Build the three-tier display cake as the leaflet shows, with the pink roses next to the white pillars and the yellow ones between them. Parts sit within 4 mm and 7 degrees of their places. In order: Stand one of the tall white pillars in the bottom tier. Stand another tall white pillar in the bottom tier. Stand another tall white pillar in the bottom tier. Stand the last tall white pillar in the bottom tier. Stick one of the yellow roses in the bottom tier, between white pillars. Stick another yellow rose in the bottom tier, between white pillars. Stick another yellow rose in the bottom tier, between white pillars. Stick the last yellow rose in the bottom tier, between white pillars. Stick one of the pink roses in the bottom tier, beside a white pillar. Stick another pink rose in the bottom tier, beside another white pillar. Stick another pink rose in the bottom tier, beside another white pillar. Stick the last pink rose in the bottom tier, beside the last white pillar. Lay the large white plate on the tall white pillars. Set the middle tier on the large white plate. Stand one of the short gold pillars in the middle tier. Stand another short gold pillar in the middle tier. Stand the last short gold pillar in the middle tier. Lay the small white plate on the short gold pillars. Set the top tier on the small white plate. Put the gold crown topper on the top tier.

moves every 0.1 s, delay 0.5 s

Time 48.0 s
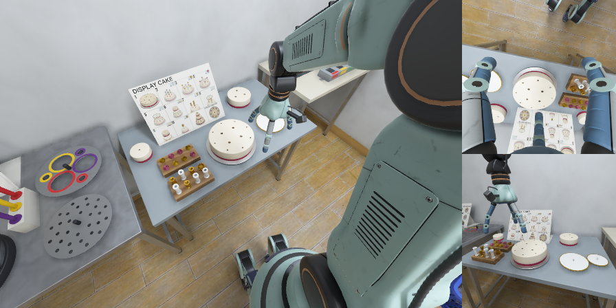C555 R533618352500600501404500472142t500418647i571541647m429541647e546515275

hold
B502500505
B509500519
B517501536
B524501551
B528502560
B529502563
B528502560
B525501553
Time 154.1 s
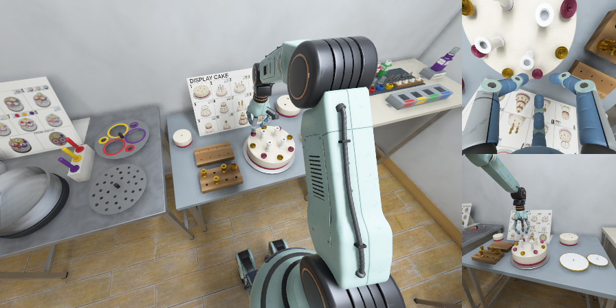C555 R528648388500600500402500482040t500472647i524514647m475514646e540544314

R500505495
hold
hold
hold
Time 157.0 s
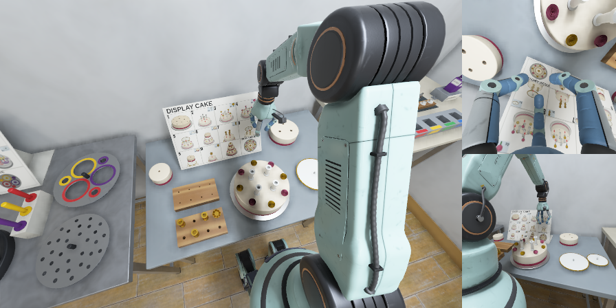C555 R531640375500600500402500482040t500472647i524514647m475514646e542531302

R539519484500504500500t500494500i505503500m495503500
R541520483500504500500t500482500i515509500m485509500
R542521483500504499500t500472500i525514500m475514500
R542522483500505499500t500466500i531518500m470518500
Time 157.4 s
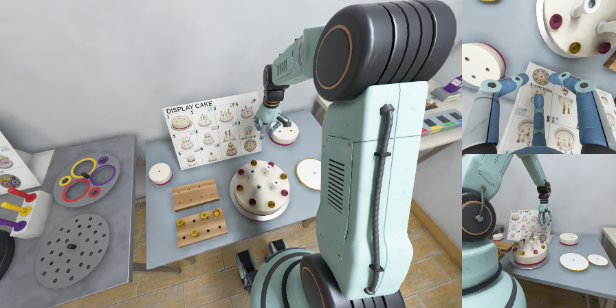C555 R537643372500600500401500484040t500472647i524514647m475514646e543530302

R541522483500505500500t500464499i533519499m467519499
R541522483500504500500t500478500m477513499
R541522483500504499500t500490500i512507499
R541523483500504499500t500495499
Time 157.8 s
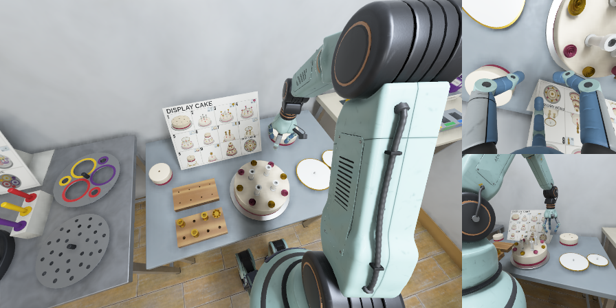C555 R554652365499600500400499490063t500459647i533519647m466519647e550530302

R541524483500504499500
R539524484500505499500t500499499
R538524484500505500500
R532522486500504500500
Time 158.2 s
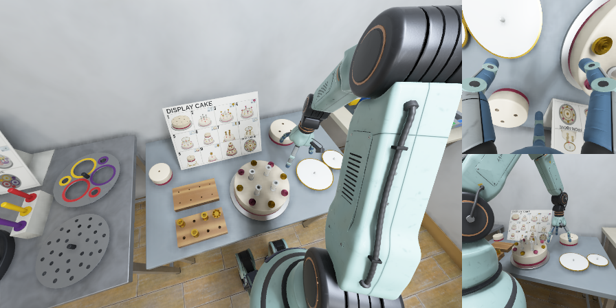C555 R572661358499600500400499497142t500421647i569540647m430540647e557532304

R525519489500503499500
R517516493500502499500
R510513496
R504507498
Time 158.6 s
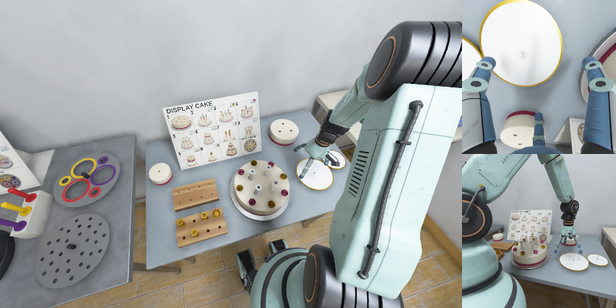C555 R590672351500600500400500504142t500418646i571541647m429541646e567536307

hold
hold
hold
Rt500498499i501501499m499501499
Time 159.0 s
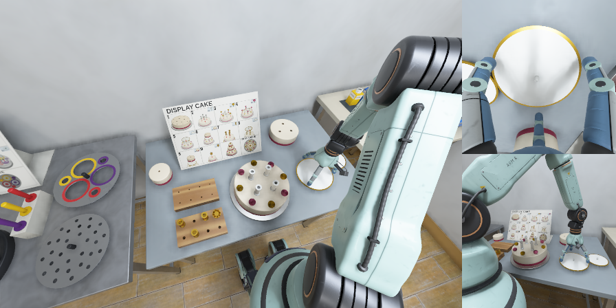C555 R600680347500600500400500508142t500418646i571541647m429541646e575542310

Rt500491496i508504496m492505496
Rt500482489i516509489m484510489
Rt500478484i520512485m479512485
Rt500482485i517510486m483510486
hold
Rm496502496
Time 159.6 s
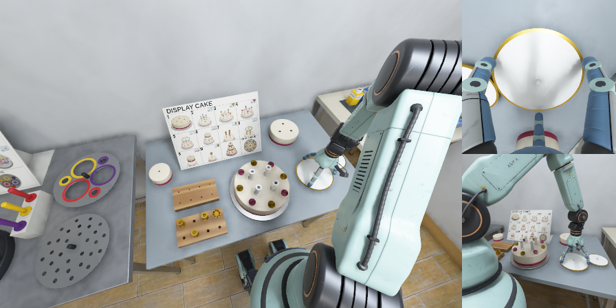C555 R600681347500600500400500508142t500418646i571541647m429541646e576543311

Rt500499499
hold
R500502500t500505504i495497503m505497503
R501506501
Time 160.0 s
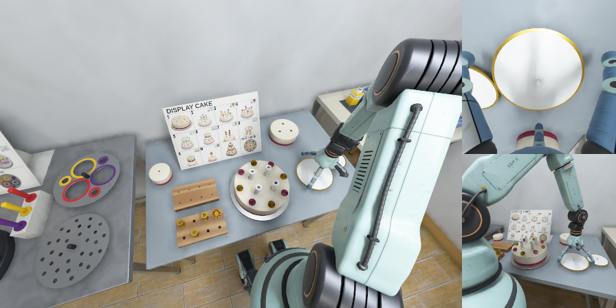C555 R600681347500600500400500508142t500394630i591553633m408553633e576543311

R501510501500501500500t500505504m505497503
R500512500t500502501i498499502m502499502
R500511500t500505503i493496505m507496505
R500509500t500502501i497498502m504498502
R500506500t500504503i494496504m507496504
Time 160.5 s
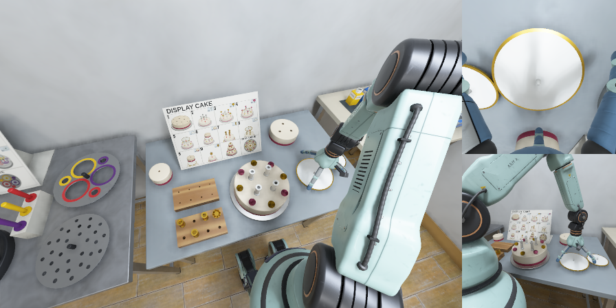C555 R600681347500600500400500508142t500392628i594554630m406554630e576543311

R500503500t500502502i495497504m504498503
R500501500t500502503m502499503
Rt500502502i496498503m502499502
Rt500503503i496498503m503498503
